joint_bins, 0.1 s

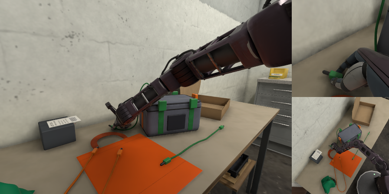R joints 57 68 -98 66 23 -51 172, 478 -611 12, 64 -23 -74, -34 -94 0, 3, tips 15 28 104, 14 49 105, 6 37 53, -9 36 47, -18 35 43. Torso joints 630. Base. Camera 281 26 314, 7 -97 -22, -100 -8 1

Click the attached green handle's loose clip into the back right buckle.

130 131 129 133 127 124 125 1 128 128 128 128 128 128 128 128 128 128 128 128 128 128 128 128 128 128 128
